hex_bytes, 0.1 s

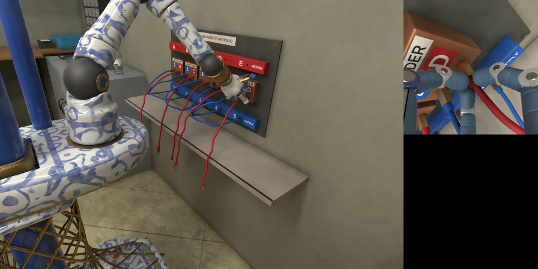R 192 318 962, 61 61 51, -41 79 -45, 8, tips 0 -11 130, 12 4 134, -12 2 134. Base. Camera 1314, 2 46 89, 100 -4 0

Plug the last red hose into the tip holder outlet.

8047D9799800800800CCF8008008008158128007EC816801800800800
